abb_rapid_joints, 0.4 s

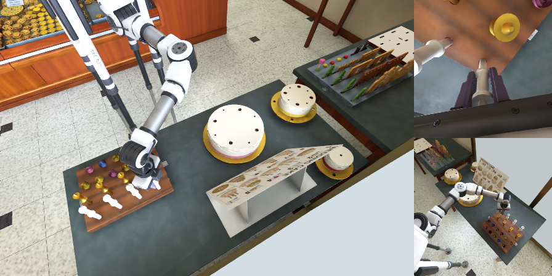R joints -8 89 102 77 88 79 80, 758 -297 100, -1 1 -100, -51 86 2, 23. Torso joints 687. Base. Camera 1110 -323 825, -42 35 -84, 68 73 -3
MoveAbsJ [-8.2,89.0,101.5,77.3,88.2,79.5,80.5], vmax, fine, tool0;
g_MoveTo 22.9;
Set_torso [686.6];
Set_base [0.0,0.0,0.0];

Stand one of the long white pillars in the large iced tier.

MoveAbsJ [-8.2,89.1,101.7,77.5,88.5,79.4,80.2], vmax, fine, tool0;
g_MoveTo 12.9;
Set_base [-0.1,0.0,0.0];
